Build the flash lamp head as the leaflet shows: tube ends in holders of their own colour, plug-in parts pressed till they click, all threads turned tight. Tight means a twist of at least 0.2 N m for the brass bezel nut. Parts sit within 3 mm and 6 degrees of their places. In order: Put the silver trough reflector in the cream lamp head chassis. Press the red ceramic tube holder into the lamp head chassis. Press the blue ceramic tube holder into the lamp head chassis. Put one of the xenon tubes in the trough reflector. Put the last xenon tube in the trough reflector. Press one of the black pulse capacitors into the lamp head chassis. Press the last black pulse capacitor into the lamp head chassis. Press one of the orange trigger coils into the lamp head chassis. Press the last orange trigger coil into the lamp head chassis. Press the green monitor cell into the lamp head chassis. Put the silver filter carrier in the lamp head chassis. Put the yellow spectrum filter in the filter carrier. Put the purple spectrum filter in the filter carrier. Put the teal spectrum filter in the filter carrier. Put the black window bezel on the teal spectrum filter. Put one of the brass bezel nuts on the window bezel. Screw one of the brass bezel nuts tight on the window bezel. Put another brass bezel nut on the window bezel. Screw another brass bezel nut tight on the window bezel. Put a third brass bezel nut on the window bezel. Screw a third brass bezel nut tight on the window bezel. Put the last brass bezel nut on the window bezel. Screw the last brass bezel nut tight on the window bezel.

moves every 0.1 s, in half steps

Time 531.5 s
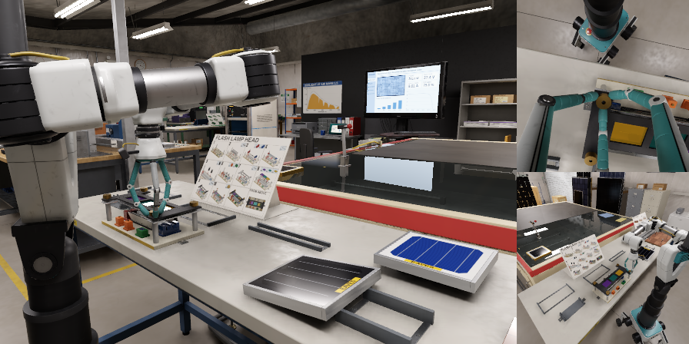C511 R426573481500600499454500589021t500485699i515509699m485509699e495491426

Ri490494496m510494496
Rt500509497i486492495m513492495
Ri487492495
Rt500507497i489493496m511494496
hold
Rt500507498
R498498500500524500500t500509497i486492495m513493495
R498498500500568498500t500511497i485491494m515491494
R498498500500610498500
R498498500500634498500t500510497i484492494m514491495
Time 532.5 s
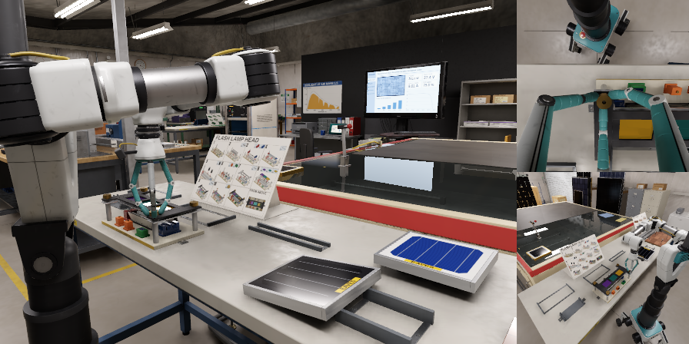C511 R427573481500600499480501598019t500486698i516508699m486508698e495490426

R496498502502644500500t500509497i483493494m513493495
R498498502502648500500m512494496
R498498502500650500500t500508497i484494494m511494496e498482498
R498498502500650500500
R498498502500648500500t500511496i480493493m514492495
